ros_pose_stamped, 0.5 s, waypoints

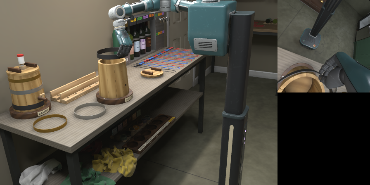R 521 20 280, 39 -7 -92, -89 25 -39, 0, tips 15 38 124, 21 51 125, 3 51 125, -12 47 122, -28 49 110. Base. Camera -343 1315 676, 48 -80 -37, -87 -50 -4
pose: {position: {x: 0.5211, y: 0.0203, z: 0.2799}, orientation: {x: -0.596, y: 0.777, z: -0.148, w: 0.137}}
gripper: {position: 0.0000}
thumb: {thumb_x: 0.0149, thumb_y: 0.0377, thumb_z: 0.1239}
index: {index_x: 0.0210, index_y: 0.0513, index_z: 0.1248}
middle: {middle_x: 0.0035, middle_y: 0.0514, middle_z: 0.1249}
ring: {ring_x: -0.0123, ring_y: 0.0475, ring_z: 0.1220}
little: {little_x: -0.0280, little_y: 0.0492, little_z: 0.1096}
base: {forward: 0.0000, left: 0.0000, turn_left: 0.000}

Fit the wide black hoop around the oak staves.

pose: {position: {x: 0.5266, y: 0.0215, z: 0.2489}, orientation: {x: -0.608, y: 0.774, z: -0.113, w: 0.137}}
thumb: {thumb_x: 0.0156, thumb_y: 0.0521, thumb_z: 0.1187}
index: {index_x: 0.0200, index_y: 0.0408, index_z: 0.1201}
middle: {middle_x: 0.0042, middle_y: 0.0457, middle_z: 0.1220}
ring: {ring_x: -0.0123, ring_y: 0.0474, ring_z: 0.1219}
little: {little_x: -0.0279, little_y: 0.0492, little_z: 0.1096}
base: {forward: 0.0001, left: 0.0000, turn_left: 0.000}
